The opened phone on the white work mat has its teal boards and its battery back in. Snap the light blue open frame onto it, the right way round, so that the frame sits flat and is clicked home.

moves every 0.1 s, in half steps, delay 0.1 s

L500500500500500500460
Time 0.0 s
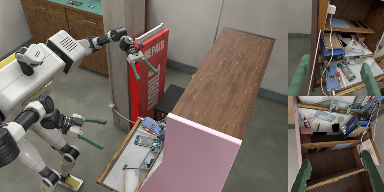C544 R453759449586551504499492600124e379687380 L506771569551544426422489439124e408771654

L495518483500500500460
L487544458500500500460
L483562438502498501500
L483570430503496503460
L484570426506494505460
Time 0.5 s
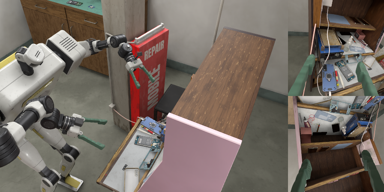C544 R453759449586551504499492600124e379687380 L503783557552546428423489438088e407775652

L485568423510492505460
L490564426512492507460
L493556429511490507467
L493550435511490507500
L495542443510492505500e565496474
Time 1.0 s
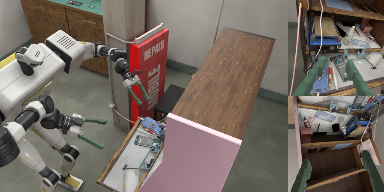C544 R453759449586551504500492600124e379687380 L501799539554555436428490431044e416775649

L499536448510492505500e563508468
L500536452508492506500
L500534452508492506500e556532443
L502534451510492505500e556542431
L503532449510494505500e558536422
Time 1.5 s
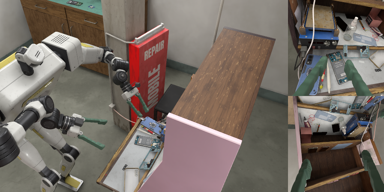C544 R453759449586551504500492600124e379687380 L500809525556563446434493425043e433779638

L503532447511492507500e561532419
L504536444511490509500e564532401
L507538439513490509500e564528388
L510534443512490507500
L510528451512490507500e558498409
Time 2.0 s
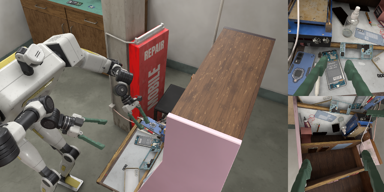C544 R453759449586551504500492600124e379687380 L502818509556571457441497419043e449788614

L508526458511490507500e563470426
L509526462510490505500e567446440
L510526464512490505500e570432441
L512528465512490507500e566426436
L513530469513490509500e557428433
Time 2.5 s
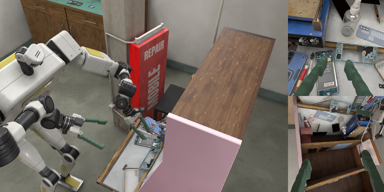C544 R453759449586551504500492600124e379687380 L504825498556577470449503414043e465779594

L514530471513490509500e546436430
L514530471512490507500e536446426
L521538473512488507500e526456427
L525542478512490507500e516468437
L515524489507494504500e508482464
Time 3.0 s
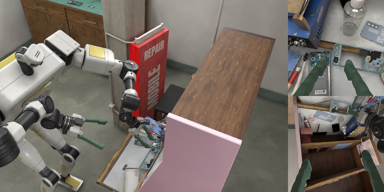C544 R453759449586551504500492600124e379687380 L510835490553583485458511410043e477763574

L503508497
hold
L498500501
hold
hold
